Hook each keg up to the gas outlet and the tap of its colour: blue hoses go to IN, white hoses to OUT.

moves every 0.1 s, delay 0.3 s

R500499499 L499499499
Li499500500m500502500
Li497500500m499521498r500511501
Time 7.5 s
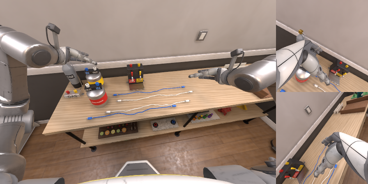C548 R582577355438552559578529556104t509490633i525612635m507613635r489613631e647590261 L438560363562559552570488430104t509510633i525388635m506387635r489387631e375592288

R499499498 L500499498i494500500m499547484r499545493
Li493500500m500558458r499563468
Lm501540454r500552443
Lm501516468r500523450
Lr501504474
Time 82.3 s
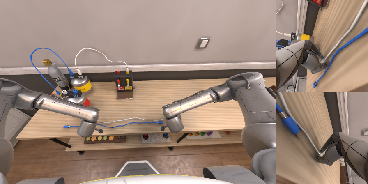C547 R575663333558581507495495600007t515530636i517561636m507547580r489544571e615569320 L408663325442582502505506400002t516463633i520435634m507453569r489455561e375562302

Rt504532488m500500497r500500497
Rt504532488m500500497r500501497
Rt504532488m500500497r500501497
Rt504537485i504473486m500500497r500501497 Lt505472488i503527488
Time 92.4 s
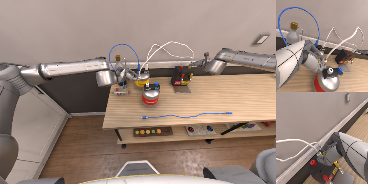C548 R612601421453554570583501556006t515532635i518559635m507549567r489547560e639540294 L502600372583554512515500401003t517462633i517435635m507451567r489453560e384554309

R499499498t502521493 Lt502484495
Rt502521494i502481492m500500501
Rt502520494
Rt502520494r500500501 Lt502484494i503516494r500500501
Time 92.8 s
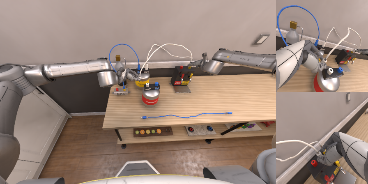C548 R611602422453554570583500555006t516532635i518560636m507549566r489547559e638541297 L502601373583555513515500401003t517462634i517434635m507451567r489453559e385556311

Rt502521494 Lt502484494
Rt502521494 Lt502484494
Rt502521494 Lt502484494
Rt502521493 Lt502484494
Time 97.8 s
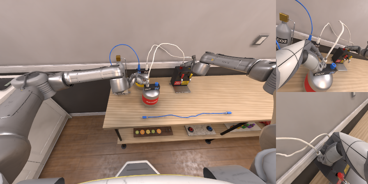C547 R602608433452551572583499556005t516534634i519560636m507549567r489547560e631550309 L517607373584552514515502401002t517461633i517434635m507451567r489453560e396568317

R499522503t505539481 L502514503t504466483
Rt505539482 Lt504466483
Rt505538482 Lt504466483
Rt505538482 L502514503t504466483
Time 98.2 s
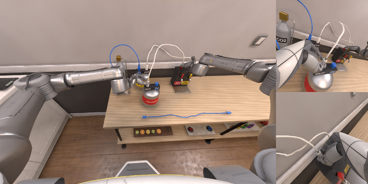C547 R602610435452551572583499556004t516535634i518561636m507549568r489547560e630552311 L517608374585552514515503401002t517461633i517434635m507451567r489453560e397569319

Rt505538482 Lt504466483
Rt505538482 Lt504466483
R500514503t505538482 L502510502t504466483
R500509502t505538482 L501506501t504466483
R499504501t505538482 L501503501t504466483
R499500500t505538482 L500500500t504466483
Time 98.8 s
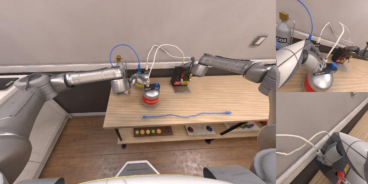C547 R602611435452551572583499556004t516536633i518562636m507549568r489547560e630553311 L517608374585551514515503401002t517461633i518435635m507451567r489453560e397569319

R499498499t505538482 L500497499t504465483
R499496498t504533485i507465481 L500496498t503470486i505530485
R499495498t501515495i502484494 L499496498t501486495i502513495
Rt500501500i501500500 Lt500500499i500499500
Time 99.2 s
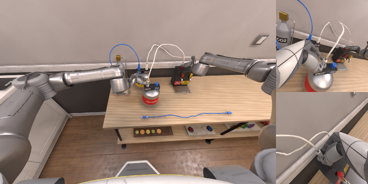C547 R601610433452552571583499556004t516535634i518562636m507549568r489547560e630551309 L517608372584552514515502401002t517461633i517435635m507451567r489453560e396568317

Rt500500499i501501500 Lt500500499
Rt500500499 Lt500499500i500499500
Ri500500499 Lt500499500i500499500
Rt500499500i500501499 L500499499t500501500i500498500
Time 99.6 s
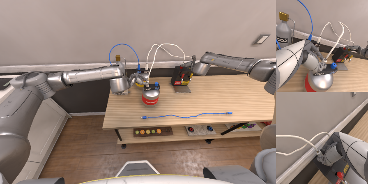C548 R601609432453552571583499556006t516533634i517562636m507549568r489547560e631549306 L516607371584553514515501401005t516463633i517434635m507451567r489453560e396567315

Rt499495500i499506499m500500502r500499502 Lt500502499i500497500
Rt499494501i498509499m500499504r500497506
Rt499497501i498506500m499498508r500497507 Li500499500
Rt500498500i499504500m499499504r500498507 Lt500503500i500499500m500501502r500501502
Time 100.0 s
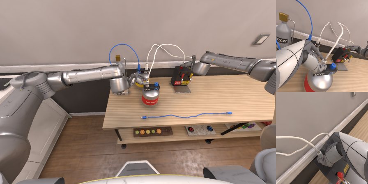C548 R601609432453552571583499556009t516532633i518565636m507549568r489547560e631549307 L517607371584553514515502401008t516465633i517432635m507451567r489453560e396567316

R499499497m500498505r500499505 L498499498t499505501i499498500m500502507r500502505
R500499496t500501500m500499504 L497499498i499497500m500502508r500501506
R503498492t500501500m500499504 L493499498m500502506r500501506
R505498488r500500501 L490499497t500502501m500501504r500501505
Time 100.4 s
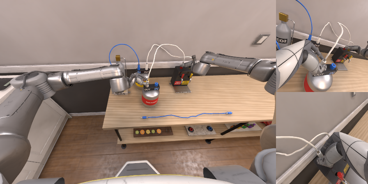C548 R601609432453552571583499556017t515527634i516573635m507547574r489544568e631549307 L517607371584553514515502401011t516467633i517430635m507451568r489453561e396567316

R506498483499498497500m500501502 L486499495499499502500m500500502r500502504
R507497481498497494500e507489491 L483500493499499503500m500500502e489488496
R504497480498495491500m500501502e505486493 L482501490499499506500m499500502
R501497479497493488500e505487493 L481504488498499509500r500500501
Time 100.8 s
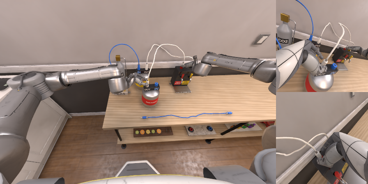C548 R603608429453552571583499556016t515528634i516574635m507546578r489543571e633549304 L514607371584553514515502401015t515472634i516427635m507454576r489455568e394566314

R499497479496491486500e504485493 L483506485497499512500m500499502
R499497480495490485500e503485494 L484507484496498514500
R499498479495490485500e502485495 L484508483496498515500
R499499479496491485500 L484509482496498516500
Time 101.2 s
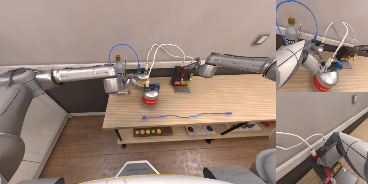C548 R605608421455561566578491562016t515528634i516574635m507547580r489543571e637543299 L507608367579560514517501401016t515473634i516426635m507454578r489457571e389560313

R498499480496491485500 L485510482496498516500
R498500480495490485500 L485510483495498516500
R499502480495490484500 L485510483495497516500
R500503480496491484500 L485510482496498516500
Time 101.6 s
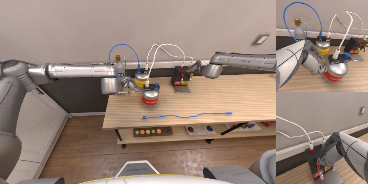C548 R605608412462574556565478573016t515528634i516574635m507547580r489543571e639536295 L499612360563576513520499402017t515473634i516426635m507453580r489457571e389552314

R500505481496491485500 L486511482496498516500
R501507482495490485500 L486512483496498517500
R501509485495490484500 L487512483496498517500
R502511487495491484500 L487512483495498516500
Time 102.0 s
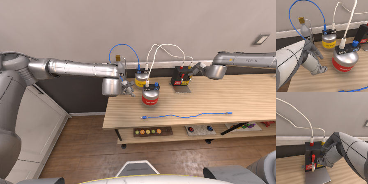C548 R606610403474585546548470583016t515528634i516574635m507547580r489543571e640531291 L492617353544589509524498403017t515473634i516426635m507453580r489457571e393546316

R502514488495491485500 L486512483495498516500
R501515490496491485500e493497510 L486513483496497516500
R501517491496491485500 L487514482496497516500
R502517493496491484500 L488514483496498516500
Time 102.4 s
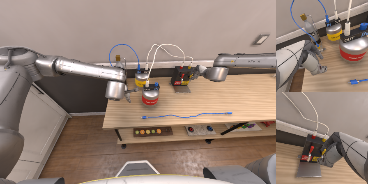C548 R608614397489592537528467590016t515528634i516574635m507547580r489543571e640528290 L485623346521598504528498404017t515473634i516426635m507453580r489457571e400544320

R502518494495490484500 L488514483496498516500
R501518494495491485500 L487514483496498516500
R501518493496491485500 L487514483496498516500
R499519493496491484500 L487514483496497516500
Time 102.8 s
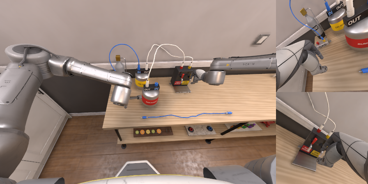C548 R610622393506595531507468595016t515528634i516574635m507547580r489543571e638528293 L479629339498600499532499405017t515473634i516426635m507453580r489457571e409544324

R500519493496491484500 L487515483496497516500e530503507
R499519493496491484500 L487515484496498516500e534499507
R500518493496491485500e493510512 L488514484496498515500e534498505
R500518492495491485500e494513511 L488513485496498514500e533500503
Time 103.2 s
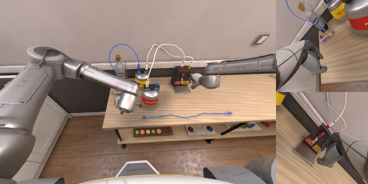C548 R611631390525593527487475596016t515528634i516574635m507547580r489543571e635529298 L472635331475597492535501406017t515473634i516426635m507453580r489457571e419547327

R499516492496492486500e492510512 L489511487497498512500e528501502
R498513494497493489500e491507512 L491508489497498510500e522502503
R499508495498496493500e492504510 L494505492498499507500e517501501
R499504497499498496500e494502507 L496503495e512498500
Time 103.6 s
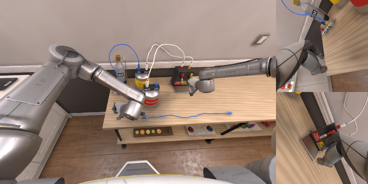C548 R612639388542587526469487594016t515528634i516574635m507547580r489543571e632532303 L466641324454588486537504407017t515473634i516426635m507453580r489457571e433547330

R499500498e497502504 L498501498500500501500e506497499
R499499498
hold
hold
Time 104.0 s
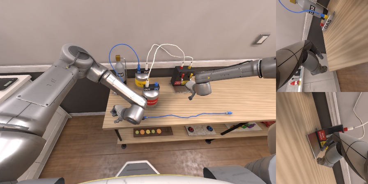C548 R613644386550582527461494592016t515528634i516574635m507547580r489543571e629534306 L463644321446582482538506408017t515473634i516426635m507453580r489457571e441547330

hold
B498498493
B494495478
B489491461
B485488448
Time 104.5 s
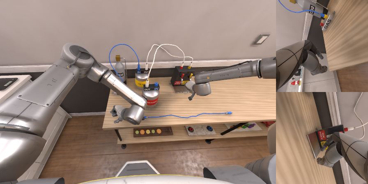C548 R612644386550582527461494592016t515528634i516574635m507547580r489543571e629534306 L463644321445582482538506408017t515473634i516426635m507453580r489457571e441547330

B482486439
B481485435
B481486436
L497500499 B484488444
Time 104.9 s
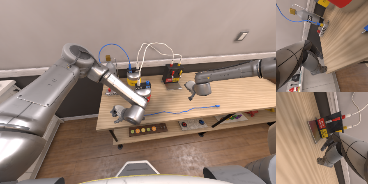C548 R613644385551582526461494592016t515528634i516574635m507547580r489543571e630534305 L464644321446582482538505408017t515473634i516426635m507453580r489457571e443547330

B488490457
B493494473
hold
hold
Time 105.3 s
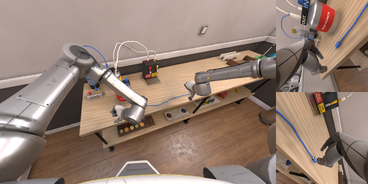C548 R612644386550582527461494592016t515528634i516574635m507547580r489543571e628534306 L462644321445582482538506408017t515473634i516426635m507453580r489457571e440547331

hold
hold
hold
hold
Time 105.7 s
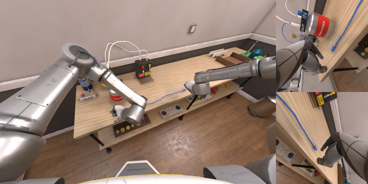C548 R612644387550582527461494592016t515528634i516574635m507547580r489543571e629534306 L462644321445582482538506408017t515473634i516426635m507453580r489457571e441547331

hold
hold
R499499502 L499501502e503497500
R501501505 L501502505e507495500
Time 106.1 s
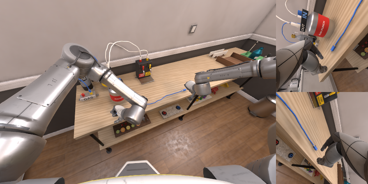C548 R612644386550582527461494592016t515528634i516574635m507547580r489543571e629534306 L463644321445582482538506408017t515473634i516426635m507453580r489457571e441547331

R502505511 L503504512e509492500
R502508518 L503508519e506495500
R501512527 L501513527
R498515531 L498516531
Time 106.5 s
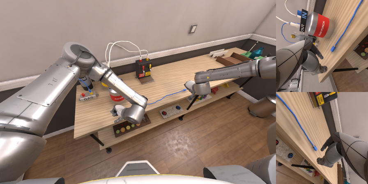C548 R613644387551582527461494592016t515528634i516574635m507547580r489543571e629534307 L464645322445582482538506408017t515473634i516426635m507453580r489457571e443546330

R496513528 L495514529
R495510521 L495512522
R496506513 L496508512
R497503506 L497503505
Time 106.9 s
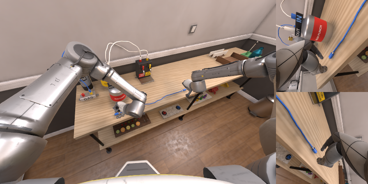C548 R613650399550582526461495592016t515528634i516574635m507547580r489543571e622540314 L464650334445582482538505408017t515473634i516426635m507453580r489457571e444546330

L498500502
L499500500
hold
hold
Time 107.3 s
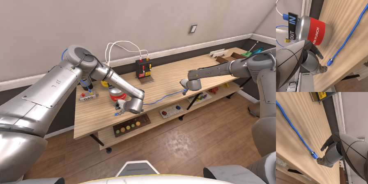C548 R612654405550582526461494592016t515528634i516574635m507547580r489543571e617544318 L463654340445582482538505408017t515473634i516426635m507453580r489457571e444548330

hold
hold
hold
R500498498
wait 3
